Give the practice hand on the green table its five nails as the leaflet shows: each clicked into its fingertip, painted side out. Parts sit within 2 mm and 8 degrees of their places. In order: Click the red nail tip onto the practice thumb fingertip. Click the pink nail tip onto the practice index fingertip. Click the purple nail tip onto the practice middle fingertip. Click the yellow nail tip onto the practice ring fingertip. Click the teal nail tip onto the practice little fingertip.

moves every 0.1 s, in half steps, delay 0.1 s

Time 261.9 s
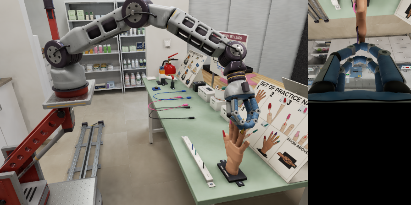C524 R574584390507581442599500512000t518496645i518507646m482505644r482496645e487497455

hold
hold
hold
Rt500516491i500474485m500477487r500523486
Rt499500500i500499500m500499500r500501500
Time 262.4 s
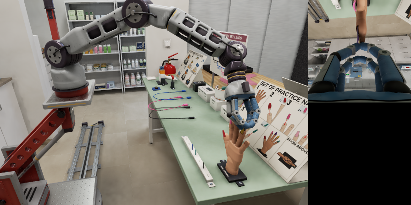C524 R574584390507581442599500512000t518496645i518507646m482505644r482496645e487497454

Rt500499500i500501500m500501500r500499500
hold
Rt500500499i500500499m500500499r500500499
Rt500500499i500500499m500500499
Rt500495500i500504500m500504500r500497500
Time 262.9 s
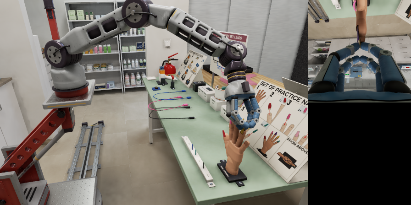C524 R574583390507581442599500512001t518493646i518510646m482507645r482493645e487497454

Rt500491500i500507500m500507501r500493501
Rr500493501
Rt500495501i500503501m500505502r500494501
Rm500503501
hold
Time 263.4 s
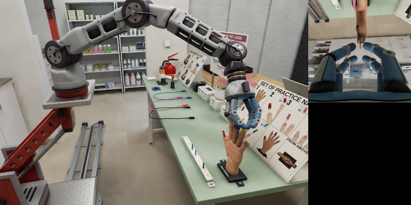C524 R574584390507581442599500512016t518484646i518516646m482514646r482486646e487497454

R500494498r500499500
R500482496
R488472496
R470470497
R448482509496500500500
R429508527492498500500
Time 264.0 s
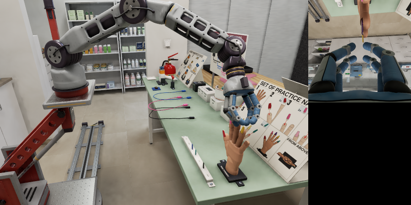C524 R572579389507581442599500512016t518484647i518516647m482515646r482485646e485491454

R425530545492498498500
R431546553492498498500
R441556559490498500500
R449562561490498500500
R457566561490498498500
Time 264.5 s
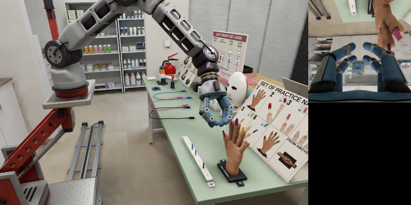C524 R554587400510576435599500514016t518484647i518516647m482515646r482485646e479478461

R463570561490498498500
R471576559490498498500
R477580554492498498500
R483584546494498500500
R489586538496498500500
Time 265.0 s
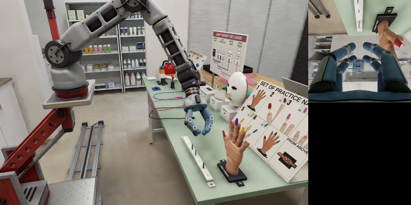C524 R545606416513569429599499517016t518484647i518516647m482515646r482485646e485484470

R497582526
R500568514
R500550504
R500536500
R500524500
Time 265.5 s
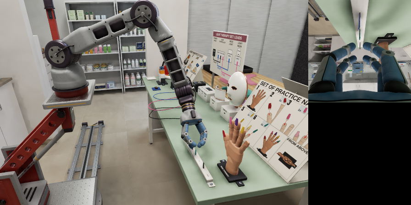C524 R544625422513568428598499517016t518484647i518516647m482515646r482485646e493499473

R500516500
R500510500
hold
R500500500
hold
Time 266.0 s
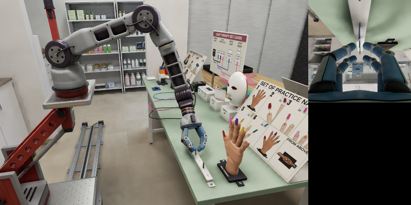C524 R544630422513568428598499518016t518484647i518516647m482515646r482485646e494502473

hold
Rt500504500i500496500m500497500r500503500
Rt500506500i500494500m500496500r500504500
Rm500496500r500504500
Rt500506499i500494499m500495500r500505500
Rt500506499i500494499m500495500r500505500
Rt500505500i500494500m500495500r500505500
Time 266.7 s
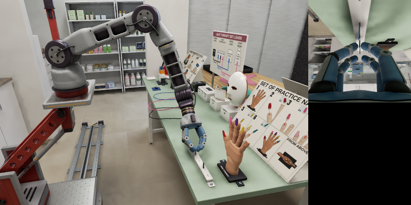C524 R544629422513568428598499518004t518490647i518510647m482511646r482489646e494502473

Rt500499500i500499500m500495500r500505500
Rt500505498i500491496m500493497r500507497
Rt500519489i500473483m500475485r500525485
Rt500530480i500460469m500462470r500538470
R500494500t501532477i500456464m500459465r500541465
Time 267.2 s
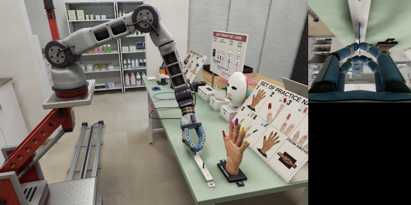C524 R544629422513568428598499518000t518493646i518507646m482506646r482494646e494502473

R500484500m500460466r500540466
R502466496t500525484i500462472m500465475r500535475
R504444490t499519489i500469480m500473483r500527483
R509426474504500500500t499513494i500477488m500481490r500519490
R515418454514500502500
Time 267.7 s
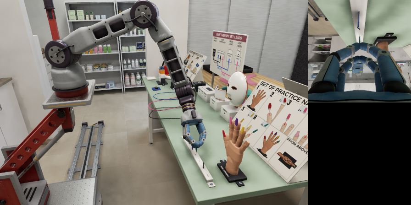C524 R544622421513568428598499518000t518495645i518507646m482505645r482495645e492496472

R521418436520500504500
R527424427522500504500
R534432421522500504500
R536436417522500504500t501515492i500478488
R540442415522500504500
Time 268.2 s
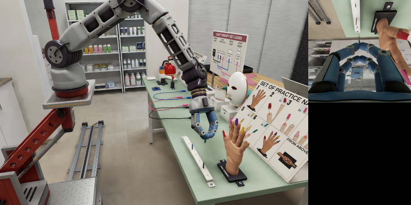C524 R549604407511578439598499517000t518494646i518506646m482505645r482495645e482483460

R546448415522500504500
R554456417522500504500
R560464423522500502500
R563476439518498502500
R563490465512498502500
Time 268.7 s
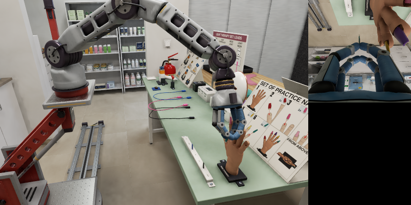C524 R563589383508590458599499516000t519494646i518506646m482505645r482495645e481491445

R548498487t500517491i500476486m500478487r500522487
R524500496t500520488i500471482m500474483r500526483
Rt500520489m500474484r500526484
Rt500515492i501478488m500480489r500520489
hold
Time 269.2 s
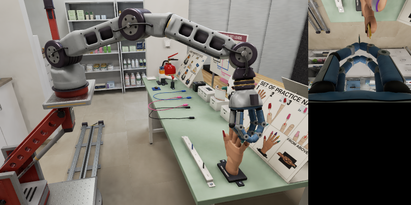C524 R572588378507593463599500517000t518494646i518506646m482505645r482495645e486506442

hold
R510500500500508502500
R518500502500514506500
R520504504t500517491i501475486m500478487r500522487
R514504504t500520489i501471482m500474484r500526484
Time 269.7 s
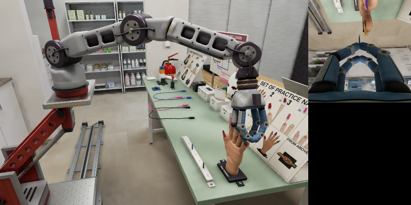C524 R574588378503593463599501512000t518494646i518506646m482505645r482495645e488514442

R510504504t500519490i501472483
R508508504t500515492i501478487m500480489r500520489
R504506504
R500508504i501478488
R498508504i501478488
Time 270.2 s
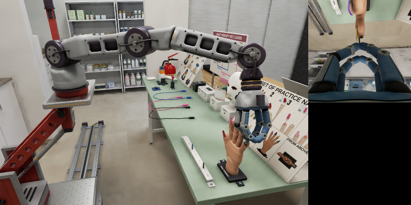C524 R577589379502593463599502511000t518494646i518506646m482505645r482495645e490521442

R500510504
R500512506
R500514506t500516491i501475486m500478487r500522487
R498518506t501520489i501471482m500474484r500526484
R498520506t501523487i501467478m500470480r500530480
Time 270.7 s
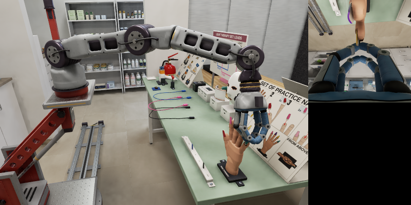C524 R577591380503593462599502511000t518494646i518506646m482505645r482495645e490520443

R498518506t501525484i501463474m500466476r500534476
R500510504t500528481i501460469m500463471r500537471
R500504500t500530479i501457465m500460467r500540467
R500500498
R500498496t501530479
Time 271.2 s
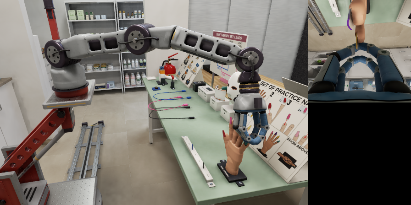C524 R576592381502593462599502511000t518495645i518506646m482505645r482495645e490519443

hold
Rt500525484i501462473m500465475r500535475
Rt500519489i501469481m500473483r500527483
Rt500513493i501477487m500481489r500519489
Ri501478487
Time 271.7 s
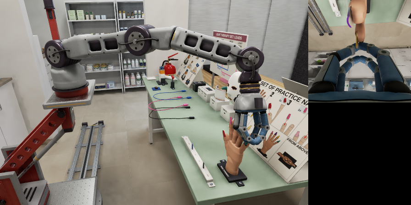C524 R576592381502593463599502511000t518495645i518506646m482505645r482495645e490520443

Ri501477487
hold
R500498498
hold
Rt500516492i501475486m500478488r500522488
Rt500515492i501476486m500479488r500521488
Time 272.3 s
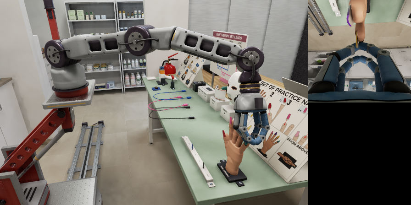C524 R576591380502593463599502511000t518494645i518506646m482505645r482495645e490520443

Rt500508496i501487494m500489495r500511495
Rt500500499i500500501m500499500r500501500
Rt500499500i500501500m500501500r500499500
R500500500
Rt500500499i500501499m500500499r500500499
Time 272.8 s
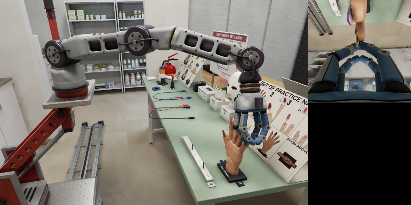C524 R576591380502593462599502511000t518492646i518508647m482507646r482493646e490520443

Rt500499499m500501499r500499499
Rt500495500i500505500m500504500r500496500
Rt500490501i500509500m500509501r500491501
Rt500488501i500512500m500512501r500488501
Rt500488501i500513500m500514501r500486501
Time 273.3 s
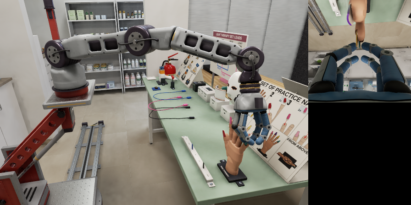C524 R576591380502593462599502511009t518487646i518512647m482511645r482489645e490520443

Rt500488500i500512500m500514500r500486500
Rt500489500i500512500m500513500r500487500
Rt500489500i500512500m500513500r500487500
Rt500489500i500512500m500512500r500488500
Rt500488500i500512500m500512500r500488500
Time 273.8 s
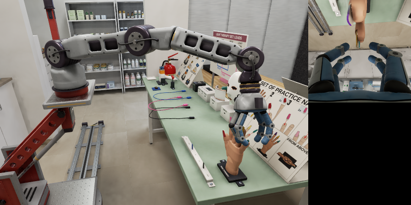C524 R576591380502593463599502511049t518467646i518532647m482532646r482468646e490520443

Rt500488500i500512500m500512500r500488500
Rt500489500i500512500m500512500r500488500
Rt500489500i500512500m500512500r500488500
Rt500491500i500510500m500510500r500490500
hold
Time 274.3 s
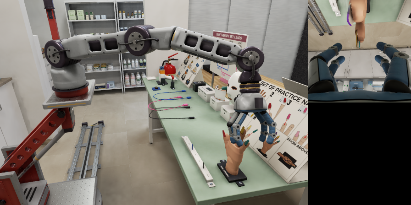C524 R576591380502593463599502511081t518451647i518548647m482548646r482452646e490520443

Rt500498500
hold
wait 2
R500494498
R500482492
R492470486
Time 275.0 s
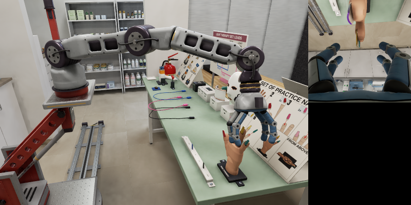C524 R576590380502593463599502511092t518446647i518554647m482554646r482446646e490520443

R476464484498496500500
R462462489496492498500
R454468503496486498500
R450476511494480498500
R446478519492478496500
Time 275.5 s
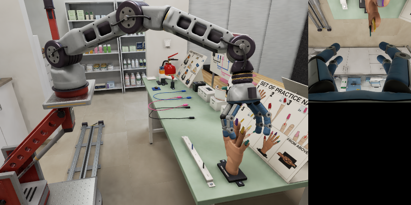C524 R568582378507591460598501519092t518446647i518554647m482554646r482446646e484501442

R437474533492474496500
R433470551490470496500
R437468563490468494500
R445468571490466494500
R450468575490468496500
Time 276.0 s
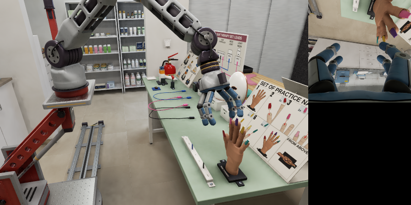C524 R553574390523586455590499545092t518446647i518554647m482554646r482446646e469470450

R458470575492470496500
R471474563492474496500
R479480546494482498500
R491492526498490500500
hold
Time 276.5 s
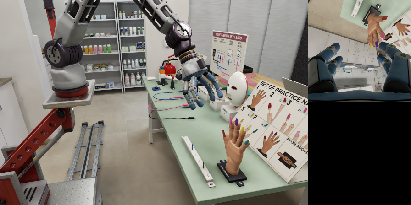C524 R545567406537582456577500564092t518446647i518554647m482554646r482446646e456454460

hold
hold
hold
hold
hold
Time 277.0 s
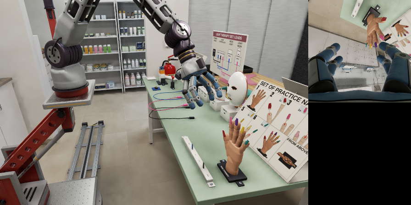C524 R545567406537582456576500565092t518446647i518554647m482554646r482446646e456454461

hold
hold
hold
hold
hold
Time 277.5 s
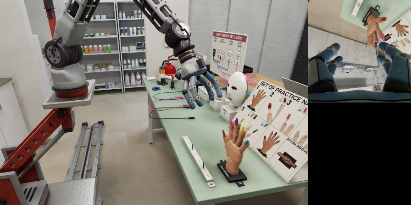C524 R545567406537582456576500564092t518446647i518554647m482554646r482446646e456454461

done
